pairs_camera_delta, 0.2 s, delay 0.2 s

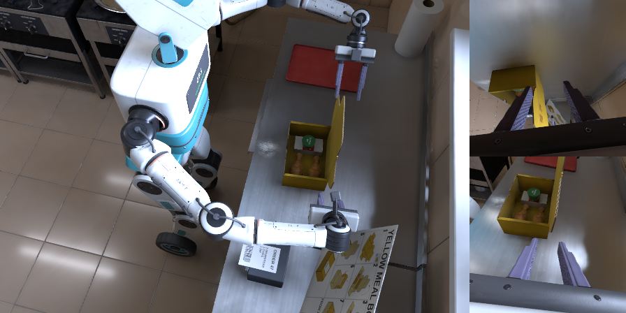R 287 129 1297, 13 -27 95, 99 13 -10, 41. L 394 -212 1485, -11 96 26, 99 13 -9, 62. Base. Camera 2185, -2 -49 -87

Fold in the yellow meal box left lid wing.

R: position x=+1 y=-1 z=+0 rotation rx=+0.0 ry=+0.1 rz=+0.0 | L: position x=+10 y=+4 z=-3 rotation rx=+0.2 ry=+0.1 rz=-0.3 | base forward=+0 left=+0 turn_left=+0.0
